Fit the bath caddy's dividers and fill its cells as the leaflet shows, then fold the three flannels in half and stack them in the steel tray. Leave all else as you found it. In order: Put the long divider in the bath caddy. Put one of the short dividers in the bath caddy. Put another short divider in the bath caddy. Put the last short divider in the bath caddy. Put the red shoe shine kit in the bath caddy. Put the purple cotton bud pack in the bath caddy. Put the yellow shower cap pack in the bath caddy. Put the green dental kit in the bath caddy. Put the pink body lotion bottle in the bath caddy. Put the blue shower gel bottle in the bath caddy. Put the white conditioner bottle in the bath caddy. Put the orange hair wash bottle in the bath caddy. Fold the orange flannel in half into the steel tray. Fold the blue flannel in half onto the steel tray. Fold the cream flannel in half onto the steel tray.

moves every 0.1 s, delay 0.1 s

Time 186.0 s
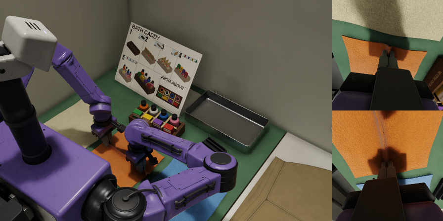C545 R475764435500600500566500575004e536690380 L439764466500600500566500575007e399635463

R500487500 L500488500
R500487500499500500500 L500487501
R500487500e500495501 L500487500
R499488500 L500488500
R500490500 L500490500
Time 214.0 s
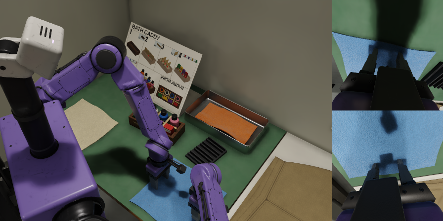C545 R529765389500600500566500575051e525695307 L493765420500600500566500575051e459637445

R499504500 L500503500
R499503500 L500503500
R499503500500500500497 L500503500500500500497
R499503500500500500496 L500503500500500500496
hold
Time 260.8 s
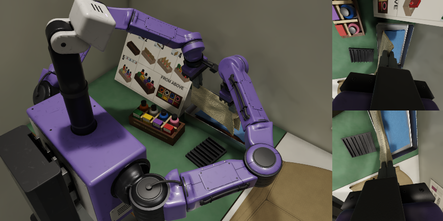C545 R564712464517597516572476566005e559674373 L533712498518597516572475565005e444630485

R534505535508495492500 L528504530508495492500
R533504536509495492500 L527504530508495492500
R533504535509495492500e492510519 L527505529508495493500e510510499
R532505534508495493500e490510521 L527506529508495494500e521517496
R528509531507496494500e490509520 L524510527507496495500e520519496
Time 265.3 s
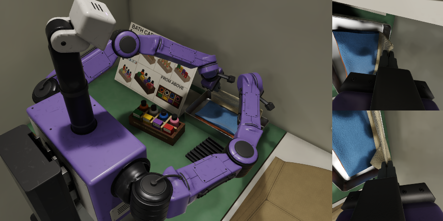C545 R590738491531588537556452567005e551690390 L556738521530588537556452567005e464654485

R494508492 L494508492499500501500
R494509492499500501500 L494508492
R494508492 L494508492499500501500
R494508492499500501500 L494509493499500501500
R494508492499500501500 L493509493
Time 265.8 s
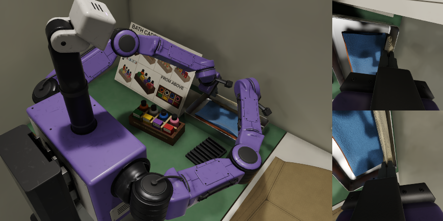C545 R587742488530589535557454568005e552691386 L553742517529589535557454568005e464652484

R495508493 L494508493499500501500
R495507494499500501500 L495506494
R496505495 L496504496499500500500
L497503497
R499502498499500500500
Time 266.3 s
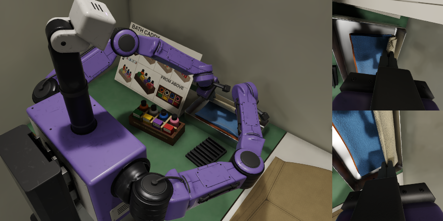C545 R585745485529590534558455569005e554692383 L550745514528590534558456569005e464652484

hold
hold
hold
R499498499 L499499499
R498497498 L498498498
R497496497 L497496497
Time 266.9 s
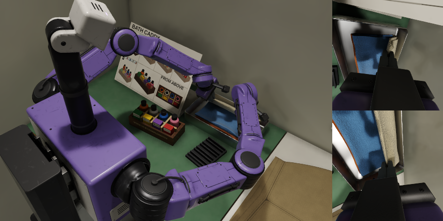C545 R585745484528590534558456569005e554692383 L550745514528590533558456569005e464652485

R496495495e503501494 L496494496
R495493494e503502492 L495493494
R495493493 L494493492500499501500
R494493492 L493493491
R493496491499499501500 L492496491499500501500e498490495
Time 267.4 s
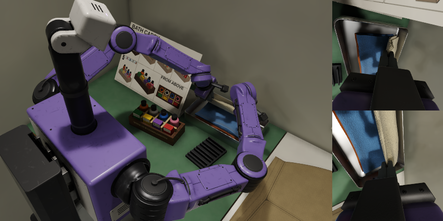C545 R583743482529590534558456569005e555692381 L548743512528590534557456569005e462648484

R493499490 L492498491499500501500
R493501490499500501500 L492501491498500502500
R493503491498500501500 L493503491
R494503493 L494504492
R496502495 L496503495499500501500
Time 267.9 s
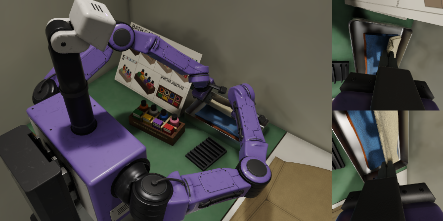C545 R580742478527591533558457570005e557692376 L545742507526591532558458570005e461645482

R497502496499500501500 L497501497
L498501498
hold
hold
hold
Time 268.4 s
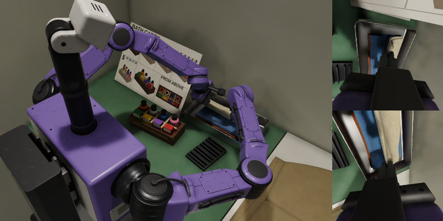C545 R578743476526591531558459570005e557692375 L543743506526591531559460570005e461644482

R500501499 L499501499
R499502498 L499502499
R499505498499500500500 L499504498499500501500
R499506497499500501500 L499506497
R499509497498500501500 L498509497498499501500
R498510496498500501500 L498511496
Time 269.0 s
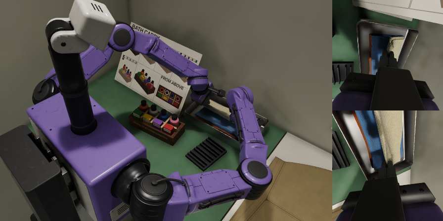C545 R578745476525592531559460571005e557692375 L543745505525592530559461571005e461645482

R498511495498500501500 L498511496498500501500
R498511495498500502500e499507498 L497511495
R498511495 L497511495498500501500
R497511496498500501500 L497511496
R497510497498500501500 L498509497498500502500
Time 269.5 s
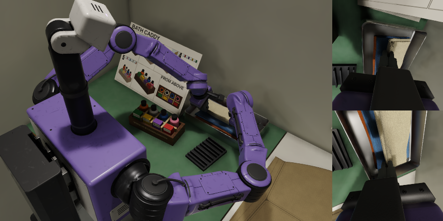C545 R577750474523593528560463572005e557695375 L542750503524593528559463572005e462648483

R497509498 L498508498
R498508498499500501500 L497508498
R498508498499500501500 L497509498499500501500
R498507498499500501500 L497508498498500501500
R497508498498500501500 L497508499
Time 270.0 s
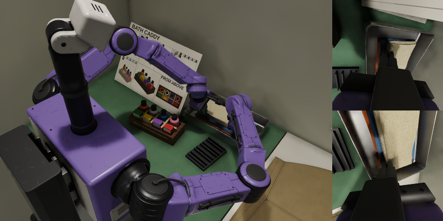C545 R576754473522594526560466572005e557696375 L541754502522594526560466572005e463650484

R497507499498500501500 L497507499499500501500
R497507499 L497506499499500501500
R498505499499500501500 L498505500
R498504499 L498504500499499501500
R498503500499500501500 L498503500
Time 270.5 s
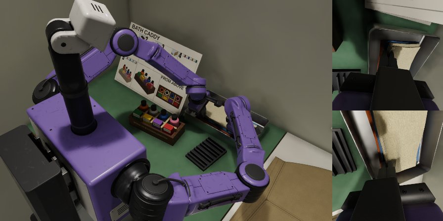C545 R575757472521595524561468573005e556696375 L540757501521595524561468573005e463652485

L498502500499500501500
hold
R500501500
hold
hold
R500500500
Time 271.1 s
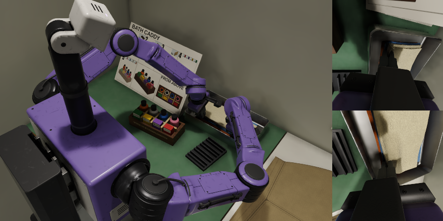C545 R574758472520595524561469573005e556697376 L539758501520595524561469573005e463653485

hold
R500500499
R499500499500500500519 L499500499500500500519
R499500498
R499500498 L498500498
R499499498 L499499498
R498498498 L498498498
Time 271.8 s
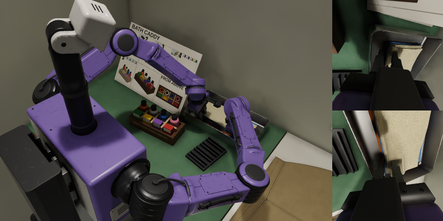C545 R574758472520595524561469573024e556697375 L539758501520595524561469573024e463652485

hold
L499499499
hold
hold
R500498500e499503500 L500498500
R500496500 L500496499
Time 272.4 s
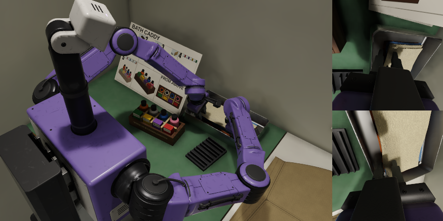C545 R573758471520595524561469573024e556696375 L538758500520595524561469573024e463652485

R499493499 L499493499
R499491499 L499491499
R499488499 L499488499
R499485499 L499485498
R498480498499500501500 L498480497499500501500e494487497
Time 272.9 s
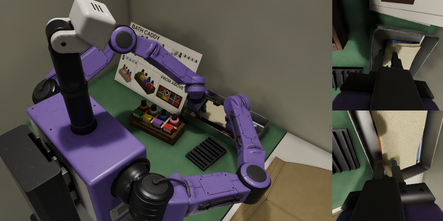C545 R573754471520595524561469573024e557696374 L538754500520595524561469573024e462649485

R498474497498500502500 L498474497
R498468496498500502500e503486501 L498468497498500502500
R499465496497500502500e502486502 L498466497497500502500
R498468497497500502500 L498469497497500503500
R499473498497500502500 L499473497497500502500
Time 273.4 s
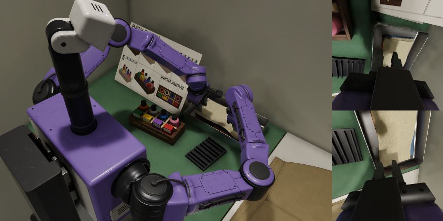C545 R572742469518596522561472574024e558690374 L537742499518596521561472574024e458642485

R499480498498500502500 L500479498498500502500
R500485498 L499486499
R500492499 L500492499
hold
hold
